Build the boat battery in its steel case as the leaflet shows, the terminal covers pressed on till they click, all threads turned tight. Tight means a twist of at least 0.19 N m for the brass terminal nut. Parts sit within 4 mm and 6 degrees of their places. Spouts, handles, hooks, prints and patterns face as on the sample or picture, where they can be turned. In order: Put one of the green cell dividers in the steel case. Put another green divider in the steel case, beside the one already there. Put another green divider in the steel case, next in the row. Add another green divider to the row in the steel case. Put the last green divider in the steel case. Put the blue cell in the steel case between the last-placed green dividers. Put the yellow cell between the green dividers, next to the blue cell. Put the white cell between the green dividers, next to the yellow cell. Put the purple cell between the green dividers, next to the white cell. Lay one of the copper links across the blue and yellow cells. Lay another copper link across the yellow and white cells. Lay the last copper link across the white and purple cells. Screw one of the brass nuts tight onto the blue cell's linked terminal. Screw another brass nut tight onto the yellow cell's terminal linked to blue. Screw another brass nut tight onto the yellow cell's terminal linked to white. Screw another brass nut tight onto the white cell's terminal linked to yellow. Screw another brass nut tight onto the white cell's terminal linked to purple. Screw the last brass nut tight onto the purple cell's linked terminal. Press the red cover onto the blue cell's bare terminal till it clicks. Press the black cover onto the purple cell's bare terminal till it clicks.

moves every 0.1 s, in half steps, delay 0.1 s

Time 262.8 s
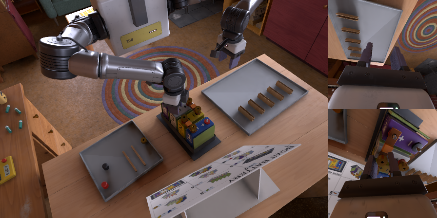C553 R492667374500600500524500597030e415593369 L546652418500600500443500583047e589604487

R502500500500386500500
R500500500500388498500
R498500500500388500500e493520493
R500500500500388500500
R502500500500388500500
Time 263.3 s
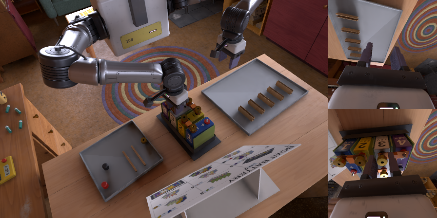C553 R492667374500600500428500569030e413599366 L546652418500600500444500583047e589604487

R500500500500386500500e497514495
R498500500500386500500
R500500500500386500500
R500502500500388500500
R500500500500388500500e499514496
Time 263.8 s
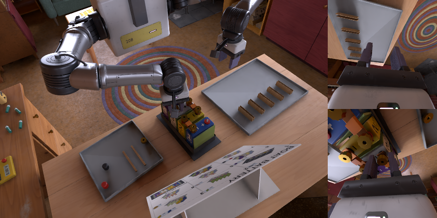C553 R492667374500600500404500472030e412604365 L546652418500600500443500582047e589604487

R500500500500388500500
R502500500500386500500
R500502500500396500500e500512498
R500498500500412500500
R500498500500440500500
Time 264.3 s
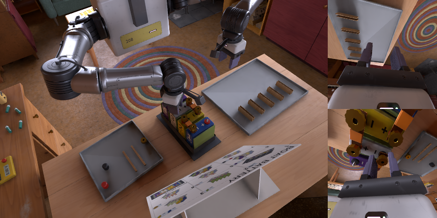C553 R492667374500600500478500402030e412609364 L546652418500600500443500583047e589604487

R500500500500472500500
hold
hold
R500500500500502500470
hold
hold
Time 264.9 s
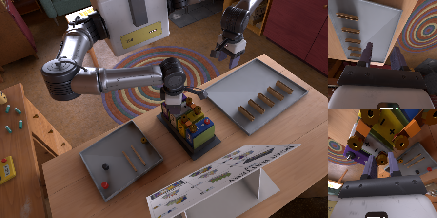C553 R492667374500600500490500400030e412609364 L546652418500600500443500582047e589604487

hold
hold
hold
R500500500500504500500
R500500500500528500500
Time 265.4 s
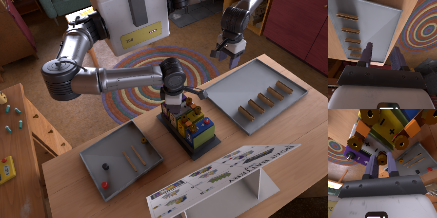C553 R492667374500600500489500401024e412609364 L546652418500600500443500583047e589604487

R500500500500558500500e502490502
R500500500500586500500
R500500500500604500500
R500500500500612500500e503484505
R500500500500614500500
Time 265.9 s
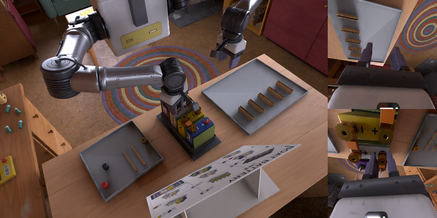C553 R492667374500600500428500430024e412607364 L546652418500600500443500583047e589604487

R500500500500614500500
R500500500500612500500e503482505
R500500500500612500500
R500500500500614500500
R500500500500614500500e505480507
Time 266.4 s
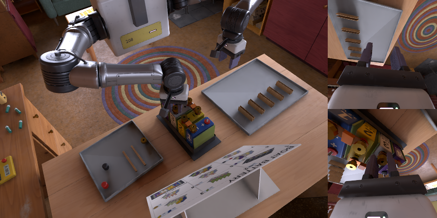C553 R492667374500600500404500527024e413603365 L546652418500600500443500583047e589604487

R500500500500612500500
R500500500500612500500
R500500500500614500500e505480507
R500502500500614500500
R500502500500612500500e506474511
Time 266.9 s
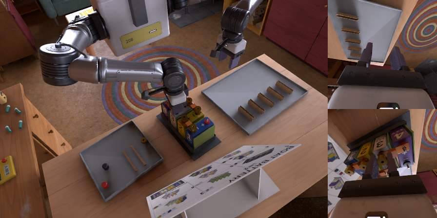C553 R492667374500600500475500597024e414598367 L546652418500600500443500583047e589604487

R500502500500614500500
R500502500500614500500
R500502500500612500500
R500502500500612500500e510472514
R500502500500614500500
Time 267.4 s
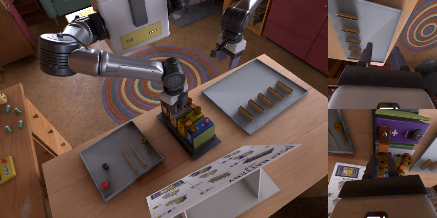C553 R492667374500600500571500570024e415592370 L546652418500600500443500582047e589604487

R500502500500612500500
R500502500500596500500
R500502500500574500500
R500502500500542500500
R500502500500516500500
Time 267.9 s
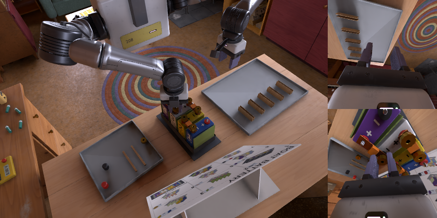C553 R492667374500600500600500491024e418585374 L546652418500600500443500583047e589604487

hold
hold
R500502500500498500510
R500502500500498500506
hold
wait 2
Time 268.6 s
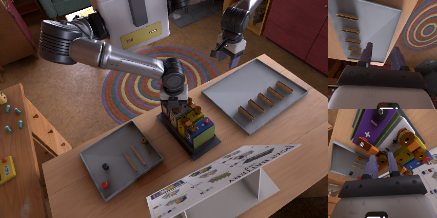C553 R492667374500600500599500490030e418585374 L546652418500600500443500583047e589604487

hold
R500498500500496500500
R500498500500470500500e498502498
R500500500500440500500
R500500500500414500500
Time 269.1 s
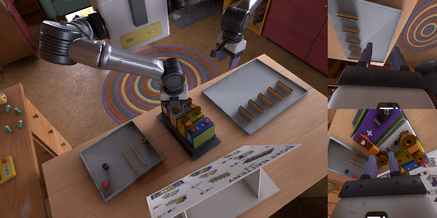C553 R492667374500600500600500505030e418585373 L546652418500600500443500583047e589604487

R500500500500398500500
R500500500500390500500e490526486
R500500500500386500500
R500500500500386500500
R500500500500388500500e492524489
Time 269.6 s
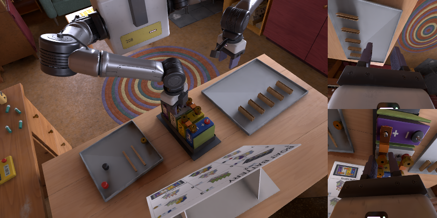C553 R492667374500600500553500585030e416592370 L546652418500600500443500583047e589604487

R500500500500388500500
R500502500500386500500
R500502500500386500500e495520493
R500500500500388500500
R500498500500388500500
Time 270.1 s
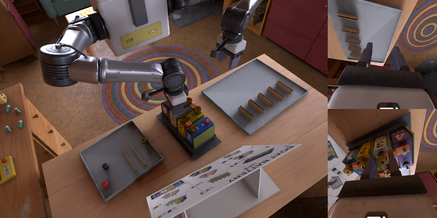C553 R492667374500600500444500583030e413599367 L546652418500600500443500582047e589604487

R500500500500388500500e495518493
R500502500500388500500
R500500500500386500500
R500500500500386500500e497516495
R500500500500388500500
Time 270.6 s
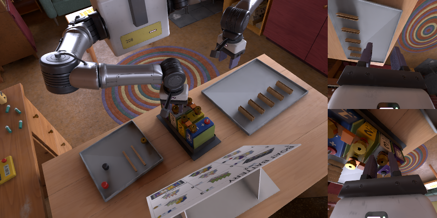C553 R492667374500600500400500503030e412603365 L546652418500600500443500583047e589604487

R500500500500388500500
R500500500500386500500e499516496
R500500500500386500500
R500500500500390500500
R500500500500404500500e500510498
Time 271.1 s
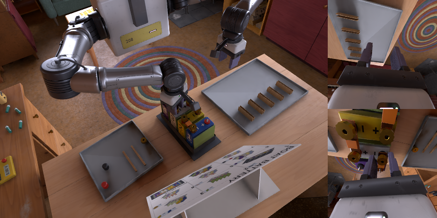C553 R492667374500600500447500415030e412608364 L546652418500600500443500583047e589603487

R500500500500424500500
R500500500500458500500
R500500500500486500500
hold
hold
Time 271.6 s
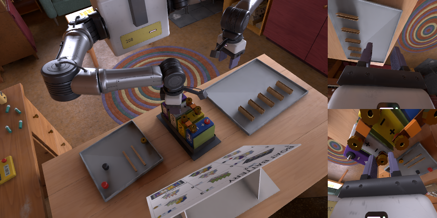C553 R492667374500600500490500400030e411610364 L546652418500600500443500583047e589604487

R500500500500500500470
hold
hold
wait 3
R500500500500506500500
R500500500500530500500
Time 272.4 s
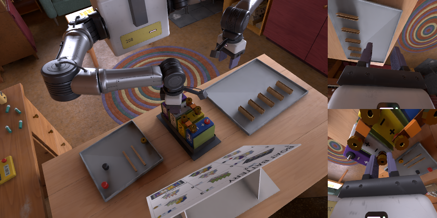C553 R492667374500600500490500401024e411610364 L546652418500600500443500583047e589604487

R500500500500558500500e504490503
R500500500500584500500
R500500500500604500500
R500502500500612502500e503482505
R500502500500614502500
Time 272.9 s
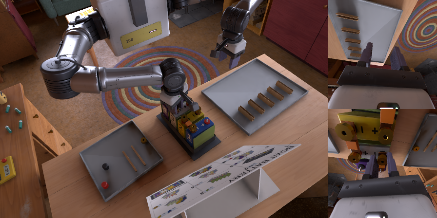C553 R492667374500600500428500431024e411608364 L546652418500600500443500583047e589604487

R500500500500612500500
R500500500500612500500
R500500500500614500500e505478507
R500500500500614500500
R500502500500612500500
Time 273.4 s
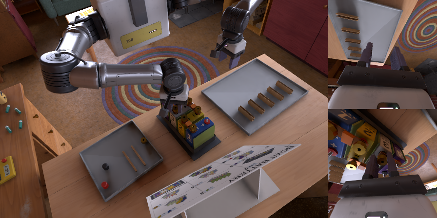C553 R492667374500600500404500528024e412603365 L546652418500600500443500583047e589604487

R500502500500612500500
R500502500500614500500e507478507
R500502500500614500500
R500502500500614500500
R500502500500612500500e507478509
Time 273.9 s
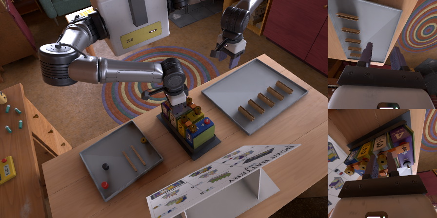C553 R492667374500600500476500597024e414598367 L546652418500600500444500583047e589603487

R500502500502612500500
R500502500502612500500
R500502500500614500500e508476511
R500502500500614500500
R500502500500614500500
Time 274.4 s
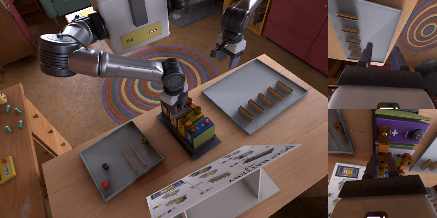C553 R492667374500600500572500570024e415592370 L546652418500600500443500583047e589604487

R500502500500610500500e512472516
R500502500500596500500
R500502500500574500500
R500502500500542500500
R500502500500516500500
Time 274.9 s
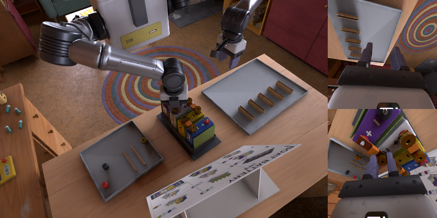C553 R492667374500600500600500493024e418585373 L546652418500600500443500582047e589604487

hold
hold
R500502500500498500510
R500502500500498500506
hold
hold
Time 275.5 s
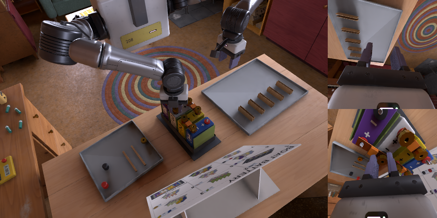C553 R492667374500600500599500489028e418585373 L546652418500600500443500583047e589604487

R502498500500494500500
R502498500500470500500
R500500500500442500500
R498500500500414500500
R500500500500396500500e490522486
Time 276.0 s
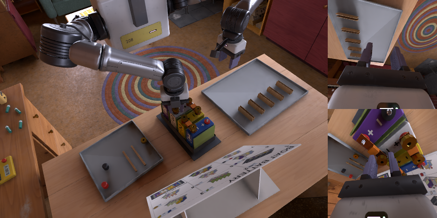C553 R492667374500600500599500511030e418587372 L546652418500600500443500583047e589604487

R500500500500388500500
R500500500500388500500
R500500500500388500500
R500500500500386500500e493522491
R500500500500386500500
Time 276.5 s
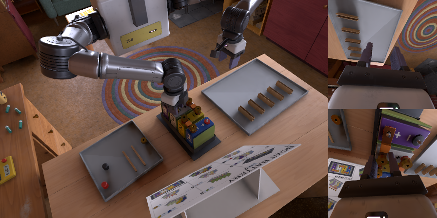C553 R492667374500600500544500590030e415594369 L546652418500600500444500583047e589603487

R500500500500388500500
R500500500500388500500e493518493
R500502500500388500500
R500500500500386500500
R500500500500386500500
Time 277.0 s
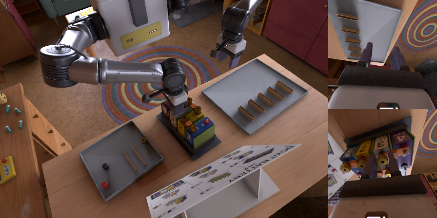C553 R492667374500600500444500583030e413599366 L546652418500600500443500582047e589604487

R500500500500386500500e497514495
R500502500500388500500
R500500500500388500500
R500500500500388500500e497516495
R500500500500388500500
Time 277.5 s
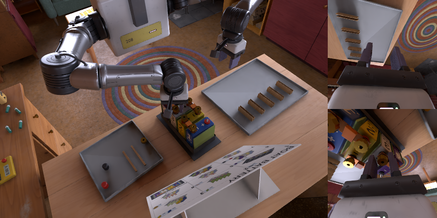C553 R492667374500600500400500493030e412605365 L546652418500600500443500582047e589604487

R500500500500386500500
R500500500500386500500e498510498
R500500500500390500500
R500500500500404500500
R500500500500424500500
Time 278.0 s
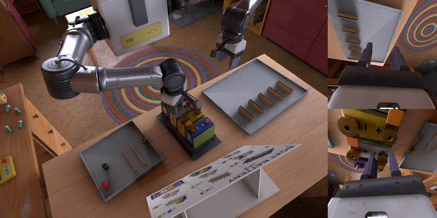C553 R492667374500600500456500410030e412608364 L546652418500600500443500583047e589604487

R500500500500456500500
hold
hold
hold
R500500500500500500470
hold
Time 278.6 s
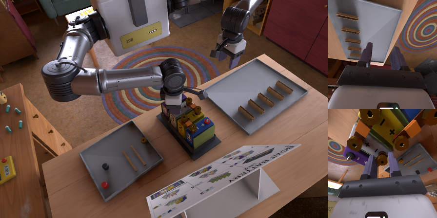C553 R492667374500600500490500401030e411610364 L546652418500600500443500583047e589604487

hold
hold
hold
hold
R500500500500516500500
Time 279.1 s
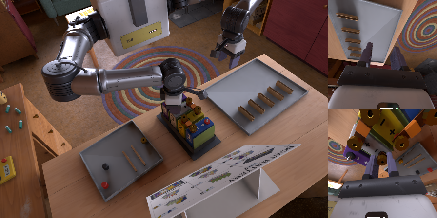C553 R492667374500600500490500400024e411610364 L546652418500600500443500583047e589604487

R500500500500542500500
R500500500500570500500e504488503
R500500500500594500500
R500500500500608500500
R500500500500612500500e503482505
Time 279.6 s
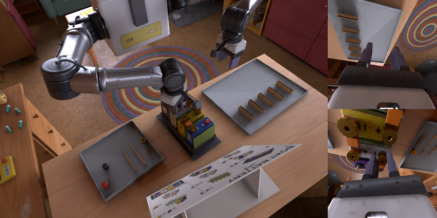C553 R492667374500600500437500422024e412608364 L546652418500600500443500583047e589603487

R500500500500614500500
R500500500500614500500
R500500500500612500500e505484505
R500500500502612500500
R500500500502614500500
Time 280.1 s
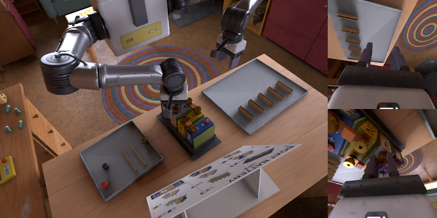C553 R492667374500600500401500515024e412604365 L546652418500600500443500583047e589604487

R500500500500614500500e505480507
R500500500500612500500
R500500500500612500500
R500500500500612500500e507480507
R500500500500614500500
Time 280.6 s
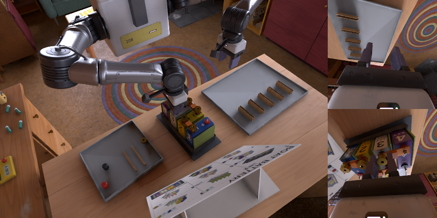C553 R492667374500600500464500593024e413600366 L546652418500600500443500582047e589604487

R500500500502614500500e509476509
R500500500502614500500
R500500500500612500500
R500500500500612500500e510476512
R500500500500614500500
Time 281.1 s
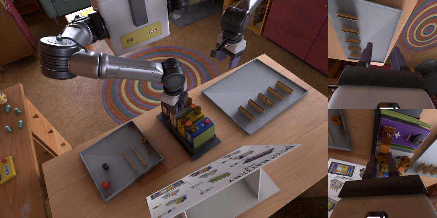C553 R492667374500600500562500578024e415593369 L546652418500600500443500583047e589604487

R500500500500614500500
R500500500500612500500e512470516
R500500500500612500500
R500500500500614500500
R500500500500614500500e507486509
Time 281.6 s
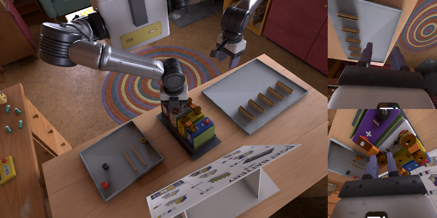C553 R492667374500600500599500485024e418586373 L546652418500600500443500583047e589603487

R500500500500604500500
R500500500500586500500
R500500500500558500500
R500500500500528500500
hold
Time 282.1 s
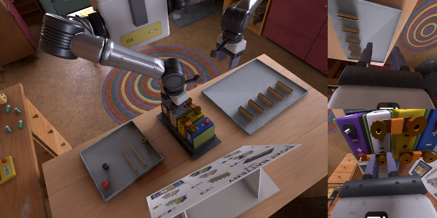C553 R492667374500600500563500422023e420582376 L546652418500600500443500582047e589604487

hold
R500500500500502500510
hold
hold
hold
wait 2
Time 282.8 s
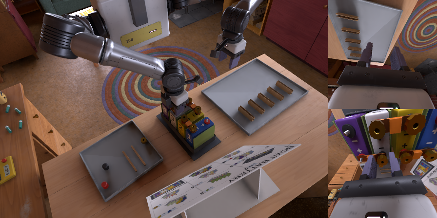C553 R492667374500600500561500421033e420581376 L546652418500600500443500583047e589604487

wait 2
R494482497500486500500
R489468494500470500500
R483470491500462500500
R483482491500456500500
R479490491500446500500
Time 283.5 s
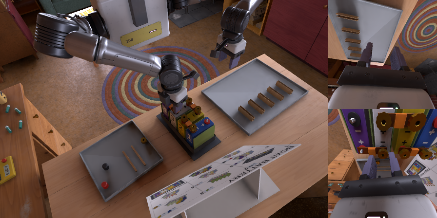C553 R490663373500600500574500433033e416581375 L546652418500600500444500583047e589604487

R474496488500438500500
R470500485500430500500
R470504485500426500500
R470508485500424500500
R468514485500424500500
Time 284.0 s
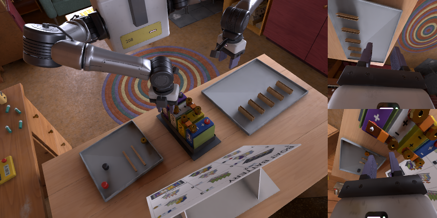C553 R483661370500600500599500486033e407585371 L546652418500600500443500583047e589604487

R468520487500424500500
R470524485500424500500
R470528485500424500500e471526490
R470530485500424500500
R468530485500424500500
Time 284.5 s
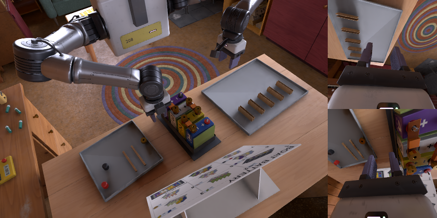C553 R473668366500600500580500560033e396595367 L546652418500600500443500583047e589604487

R468530485500424500500
R470532485500424500500
R470532485500424500500e474522496
R468532485500424500500
R468534485498424500500
